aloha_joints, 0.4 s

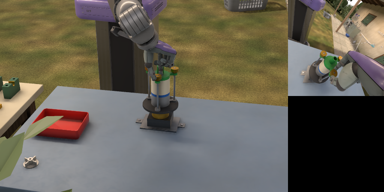R joints -30 90 285 31 -112 -122, 606 409 1002, 0 0 -100, -93 37 0, 2, tips 15 31 121, 15 65 123, 7 33 70, -8 28 64, -17 31 56. Torso joints 702. Base. Camera 1735 777 1561, -83 -30 -47, -33 94 -2
[-0.520, 1.573, 0.285, 0.536, -1.958, -2.137, 0.02, 0.015, 0.031, 0.121, 0.015, 0.065, 0.123, 0.007, 0.033, 0.070, -0.008, 0.028, 0.064, -0.017, 0.031, 0.056, 0.702, 0.000, 0.000, 0.000]

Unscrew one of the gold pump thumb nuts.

[-0.488, 1.573, 0.254, 0.615, -1.782, -1.850, 0.04, 0.014, 0.030, 0.121, 0.015, 0.066, 0.123, 0.007, 0.032, 0.070, -0.009, 0.028, 0.065, -0.017, 0.031, 0.057, 0.702, 0.000, 0.000, 0.000]
